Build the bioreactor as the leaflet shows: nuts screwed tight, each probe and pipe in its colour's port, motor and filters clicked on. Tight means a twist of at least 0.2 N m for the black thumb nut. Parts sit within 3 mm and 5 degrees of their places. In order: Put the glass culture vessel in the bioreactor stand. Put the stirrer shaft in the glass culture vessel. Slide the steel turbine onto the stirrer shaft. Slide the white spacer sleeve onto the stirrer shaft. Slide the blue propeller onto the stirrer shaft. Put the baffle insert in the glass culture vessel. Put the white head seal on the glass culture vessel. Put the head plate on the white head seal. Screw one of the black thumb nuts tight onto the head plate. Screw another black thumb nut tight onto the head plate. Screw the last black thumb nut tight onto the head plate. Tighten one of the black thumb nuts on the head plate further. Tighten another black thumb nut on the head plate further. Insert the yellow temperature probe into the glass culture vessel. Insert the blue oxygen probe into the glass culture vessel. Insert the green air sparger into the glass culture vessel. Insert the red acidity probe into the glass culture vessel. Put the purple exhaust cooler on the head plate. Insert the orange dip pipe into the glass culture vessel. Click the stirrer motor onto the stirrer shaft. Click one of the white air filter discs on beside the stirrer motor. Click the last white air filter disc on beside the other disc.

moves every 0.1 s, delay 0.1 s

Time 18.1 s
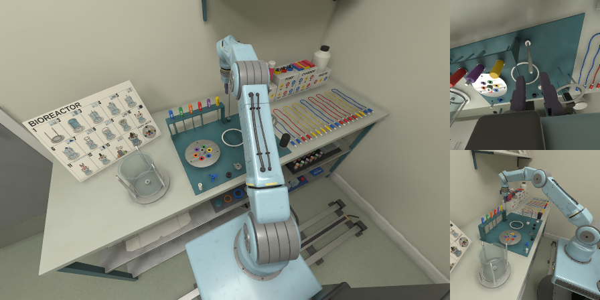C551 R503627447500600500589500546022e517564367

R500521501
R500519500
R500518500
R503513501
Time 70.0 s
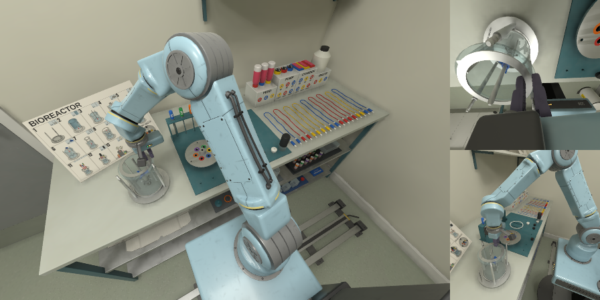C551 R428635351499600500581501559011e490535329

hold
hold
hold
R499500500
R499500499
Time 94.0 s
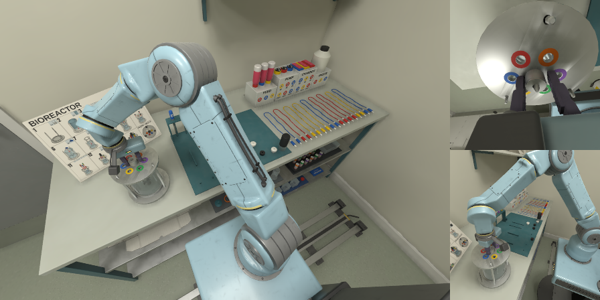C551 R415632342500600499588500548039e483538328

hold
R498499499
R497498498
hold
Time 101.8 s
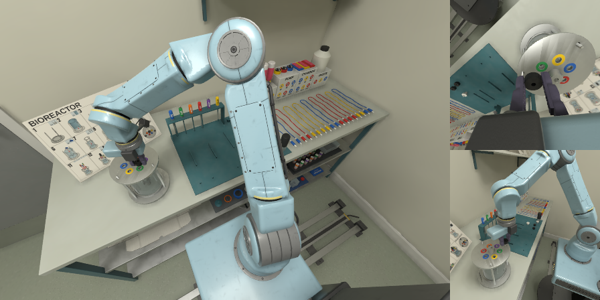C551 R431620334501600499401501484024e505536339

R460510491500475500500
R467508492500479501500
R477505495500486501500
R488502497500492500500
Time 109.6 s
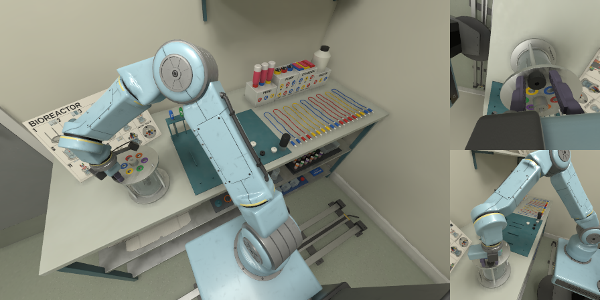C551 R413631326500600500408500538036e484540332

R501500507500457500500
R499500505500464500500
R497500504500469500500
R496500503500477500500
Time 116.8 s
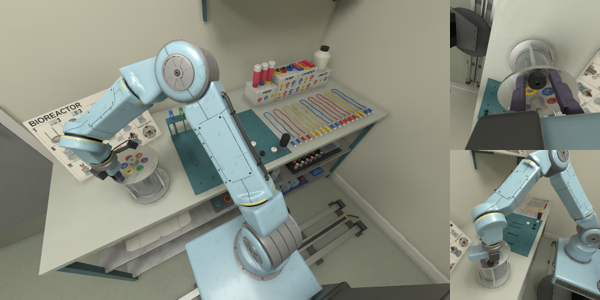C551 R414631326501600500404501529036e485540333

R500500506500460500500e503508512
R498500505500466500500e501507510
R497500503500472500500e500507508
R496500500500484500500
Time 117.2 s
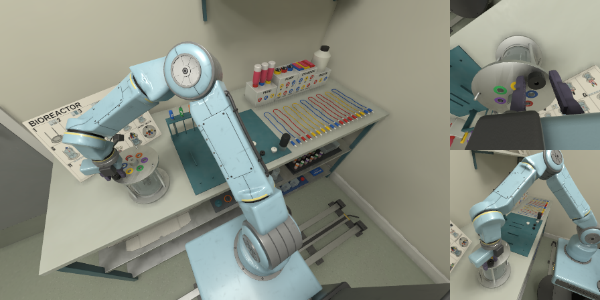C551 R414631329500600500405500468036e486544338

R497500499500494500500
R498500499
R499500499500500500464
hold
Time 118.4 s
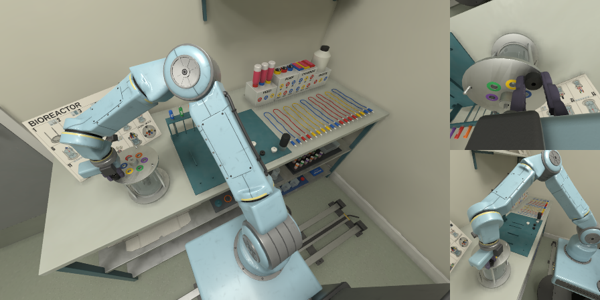C551 R413631329501600500408501462024e485544338

R499500495500547501500
R498500495500550501500
R497500495500552501500
R496500495500553501500e495494487
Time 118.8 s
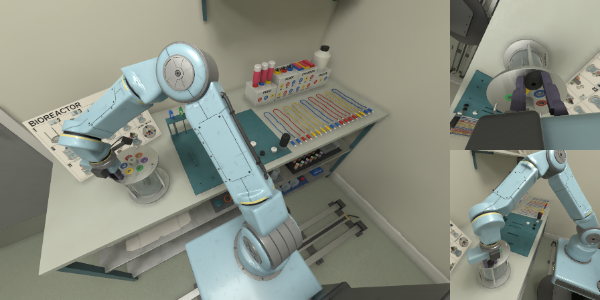C551 R412631327501600500403501525024e484541333

R496500496500552501500
R495500497500554501500
R495500498500554500500
R494500499500555500500
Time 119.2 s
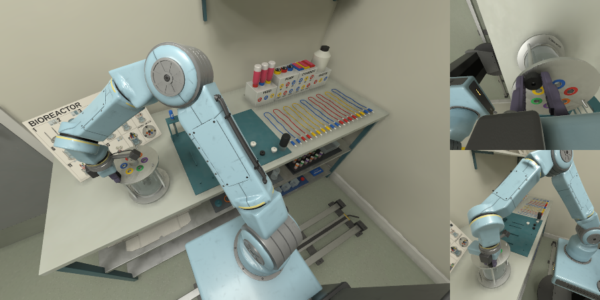C551 R411631325500600499451501587024e481538327

R494500500500555500500
R494500501500557500500
R495500502500557500500
R496500503500556500500
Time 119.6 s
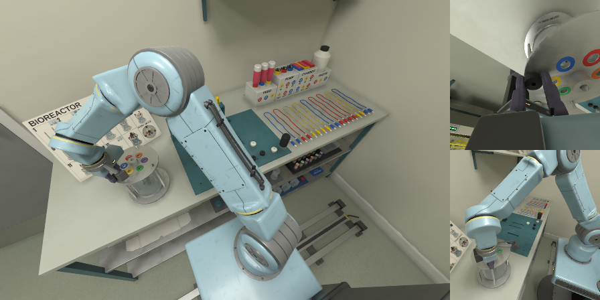C551 R408631325500600500532500595024e478537319

R497500504500556500500e494499490
R498500504500556500500
R499500505500557500500
R500500505500556500500
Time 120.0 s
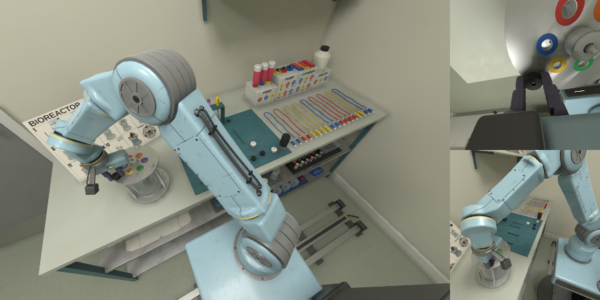C551 R407631327500600500593500538024e475536314

R501500505500557500500
R502500504500556501500
R503500504500557501500
R504500503500553501500
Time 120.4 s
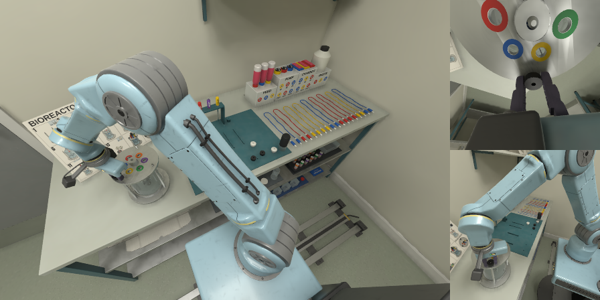C551 R407631330501600500589499455024e472536308

R504500501500546501500
R503500500500539501500
R503500500500532500500
R502500499500523500500
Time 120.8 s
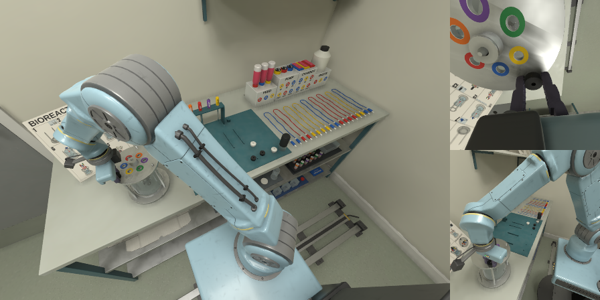C551 R409631331501600500538500408024e471535303

R501500499500511500500
hold
hold
R499500499500499500511
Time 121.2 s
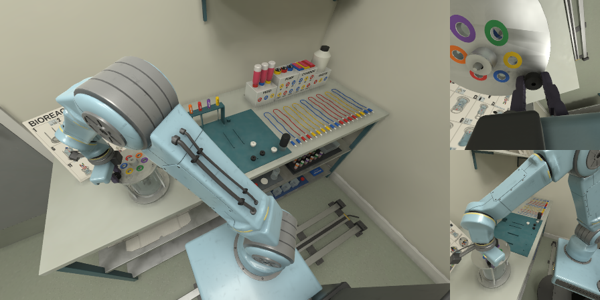C551 R409631331501600500517500402024e470535301

hold
hold
hold
R500500498500498500500
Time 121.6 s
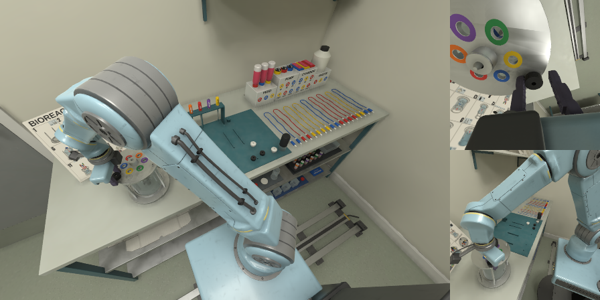C551 R409631331501600500517500402036e470535301

R498500500500488500500
R496500502500475500500
R494501501500460500500e502503517
R493501498500449500500
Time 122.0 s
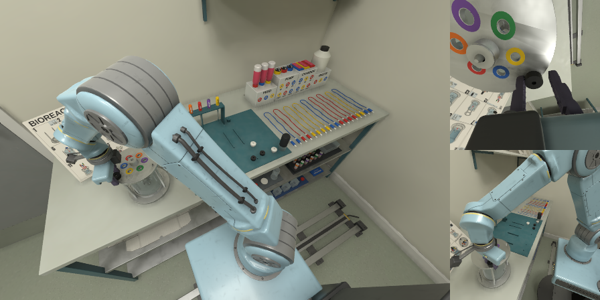C551 R408631332500600500535500406036e470535302

R494500495500444500500
R495500493500443500500
R497500493500443500500
R498500492500444499500
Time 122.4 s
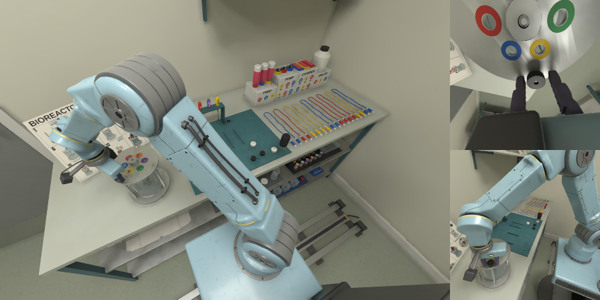C551 R406631330500600500592500461036e472536309

R500500491500443499500
R501500492500444500500
R504500493500443500500
R505500493500444500500
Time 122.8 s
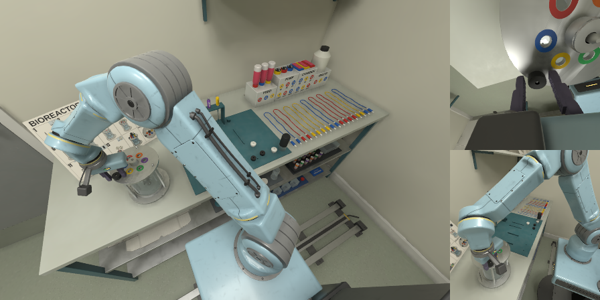C551 R406631326500600500590500544036e474537314

R506500494500444500500e510501515
R508500496500443500500e511501516
R509501498500444500500e510501515
R508500499501444500500e510501515
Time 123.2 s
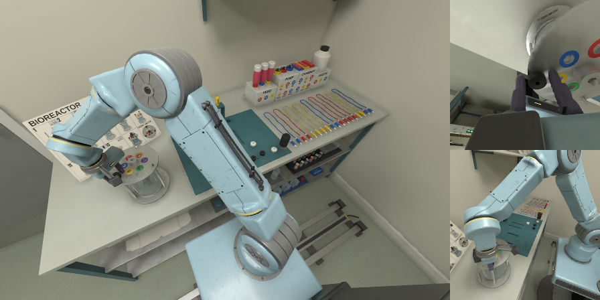C551 R408631324501600500527500596036e478537320

R508500501500446500500
R507500503500446500500
R507500505500447500500
R506500505500448500500
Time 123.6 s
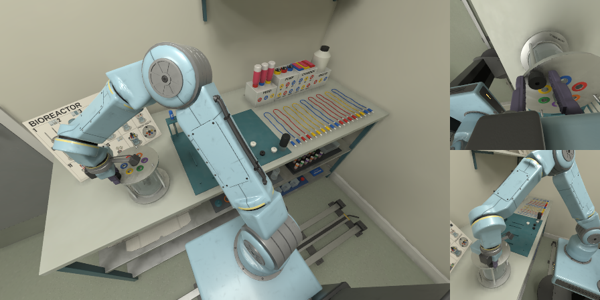C551 R412631324500600500446500584036e482538327

R504500506500448500500
R503500507500448500500
R502500507500452500500
R501500507500456500500
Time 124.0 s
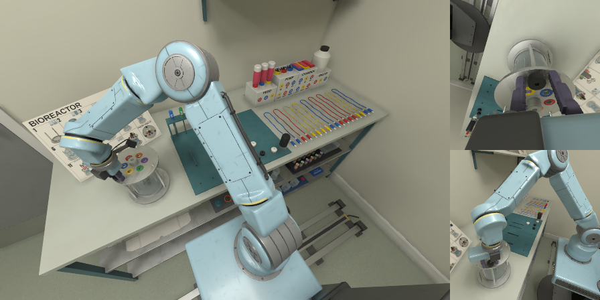C551 R414631327500600500402500522036e485541334

R499501506500463500500e503509514
R497500504500469500500e501509512
R497500503500477500500
R496500500500488500500
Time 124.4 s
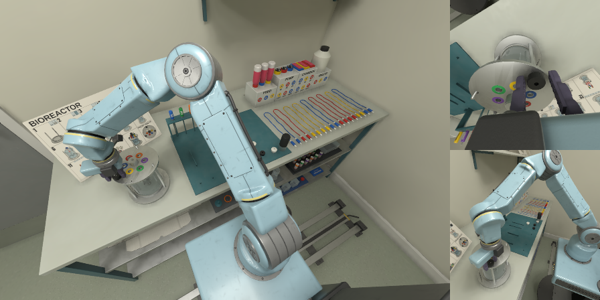C551 R413631329500600500407500464036e486544339

hold
R499500499
R499500499500501500464
hold
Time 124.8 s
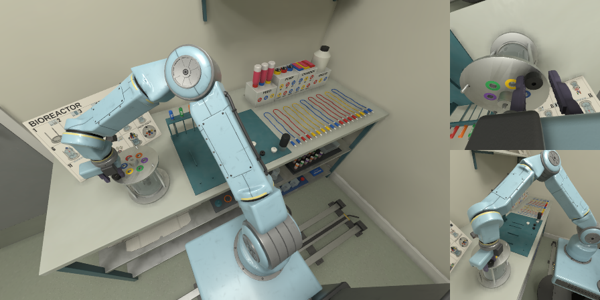C551 R412631329500600500411500454036e485545340

hold
hold
hold
hold
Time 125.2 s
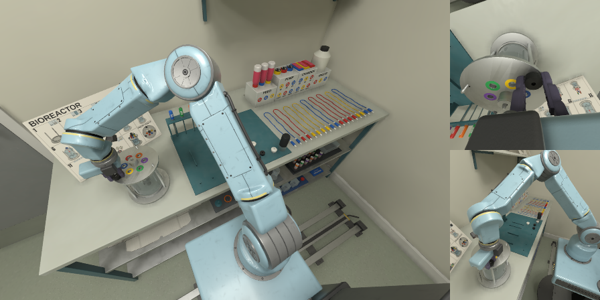C551 R412631329500600500411500455024e485545340

R500500499500506500500
R500500498500517500500
R500500496500530500500
R500500495500542500500
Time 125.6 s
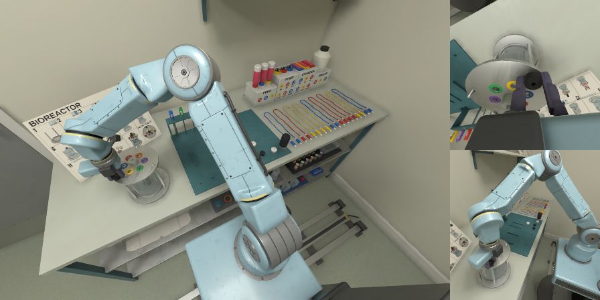C551 R412631329501600500404501471024e485545339

R499500494500549501500
R498500494500551501500
R497500495500552500500
R496500495500552500500e495495487
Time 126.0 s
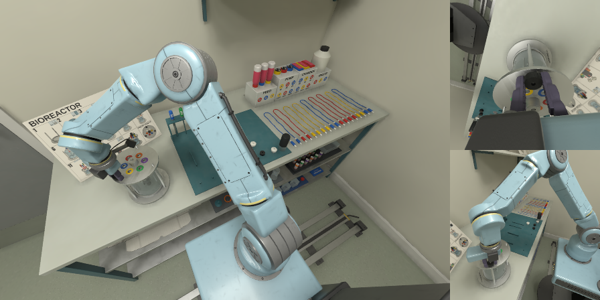C551 R412631327501600500410501543024e483541333

R495500496500553501500
R495500497500554501500
R494500498500554500500
R494500499500554500500
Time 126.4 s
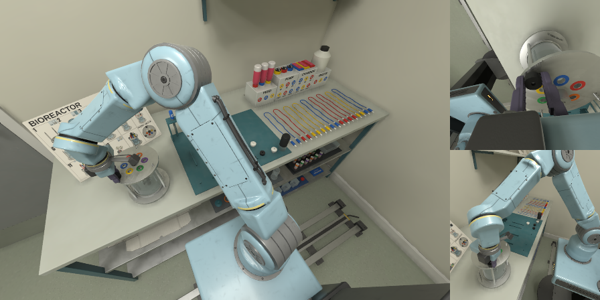C551 R411631325500600500468501595024e481538326

R494500500500557500500
R494500501500557500500
R495500502500557500500
R496500503500556500500
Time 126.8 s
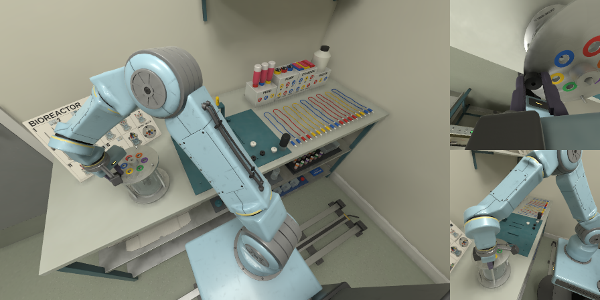C551 R408631325500600500549500587024e477537319

R497500504500557500500
R498500505500557500500e494499490
R499500505500557500500
R500500505500556500500
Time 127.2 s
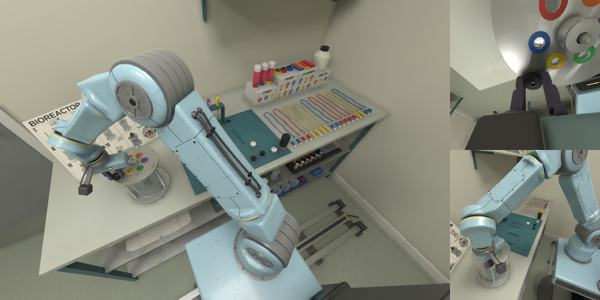C551 R407631328501600500598499519024e474537314

R501500505500556500500
R503500504500557501500
R504500504500555501500
R504500503500551500500
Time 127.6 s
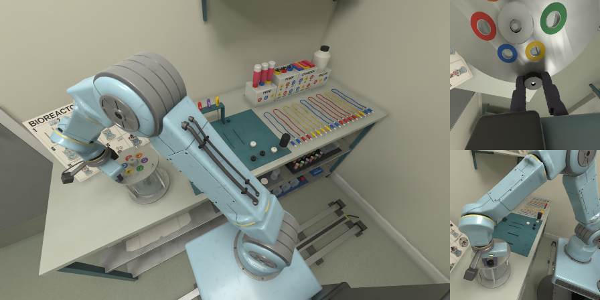C551 R407631330501600500579500439024e472536308

R504500501500544500500
R503500500500536501500
R503500500500529501500
R502500499500518500500
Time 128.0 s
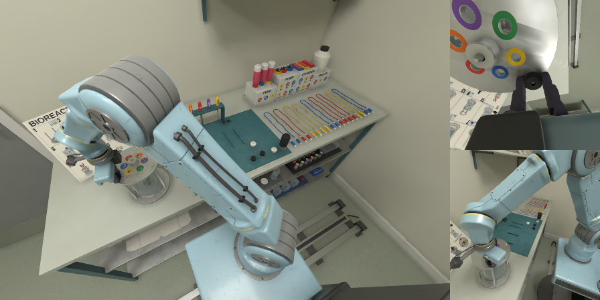C551 R409631331500600500529500404024e471535302

R501500499500507500500
hold
hold
R500500499500499500512
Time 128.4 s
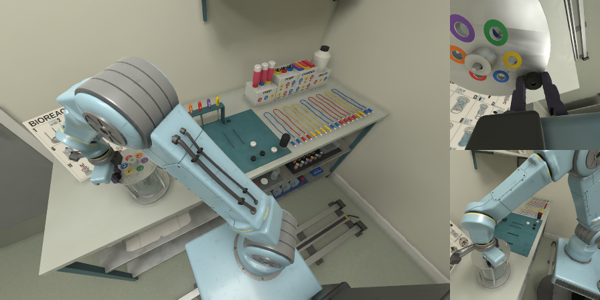C551 R409631331500600500517500402024e470535301

hold
hold
hold
R499500499500494500500
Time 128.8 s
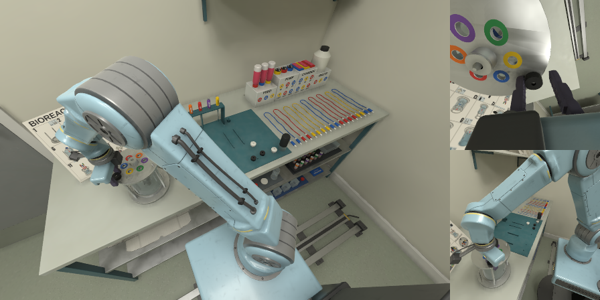C551 R409631331500600500517500402036e470535301

R497500501500483500500
R495500502500469500500e502503514
R494501500500455500500
R494501497500446500500
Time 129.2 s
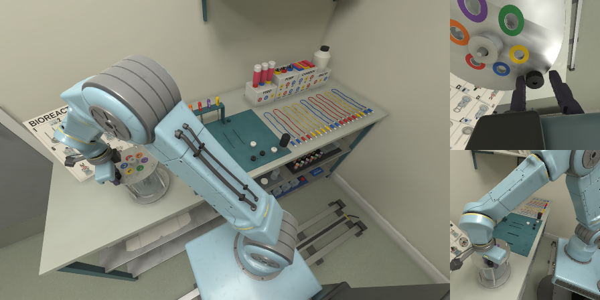C551 R408631332500600500549500413036e471535304

R494500494500445500500
R495500493500444499500
R497500493500443499500
R499500492500443500500
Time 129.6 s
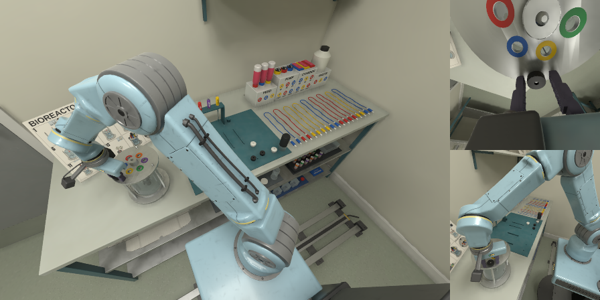C551 R405632329501600500598499479036e472537310

R501500492500444500500
R502500492500444500500e508501514
R504500492500443500500e509500515
R506500494500443500500e509500514
